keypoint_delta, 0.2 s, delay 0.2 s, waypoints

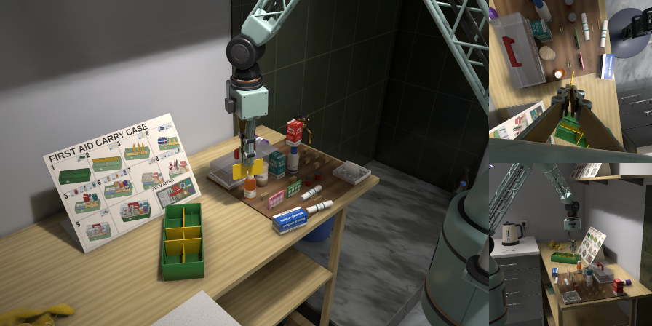R 6 653 1092, 1 100 2, 39 1 -92, 2. Camera 847, 0 52 85, 100 0 0

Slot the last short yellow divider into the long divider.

R464501447501500493496499500
